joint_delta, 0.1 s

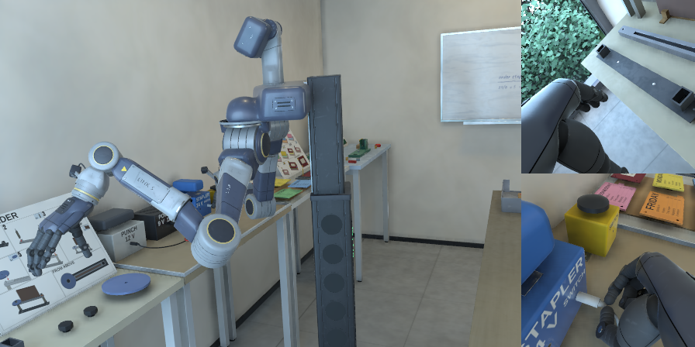R joints 42 19 9 79 -20 -54 69, 413 -633 33, 50 -14 -85, -26 -97 0, 0, tips 17 36 107, 19 53 108, 6 43 72, -10 40 64, -21 40 58. L joints 79 58 -56 102 29 -98 47, 444 510 242, 7 0 -100, -58 -81 -4, 96, tips 15 12 123, 21 -106 124, 4 -106 125, -13 -107 122, -28 -104 102. Torso joints 591. Base. Camera -167 1441 610, 17 -96 -20, -98 -16 -7

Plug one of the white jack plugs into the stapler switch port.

R498502499497498501503500t501506497i501493496m500500497r500500497l500500498 L499500500499500500500500 B500500500
